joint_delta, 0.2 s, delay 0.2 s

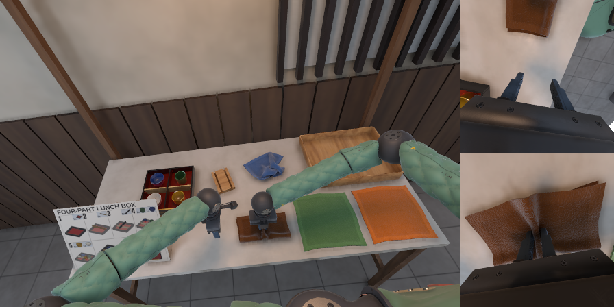R joints 77 -3 -112 93 -106 70 -79, 545 287 818, 0 0 -100, 0 -100 0, 16. L joints 67 87 -91 129 73 -72 -45, 500 479 942, 0 0 -100, -100 0 0, 55. Torso joints 797. Base. Camera 46 353 1878, 67 4 -74, -6 -99 -10

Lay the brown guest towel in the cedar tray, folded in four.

R499501499500499499500494 B500500500
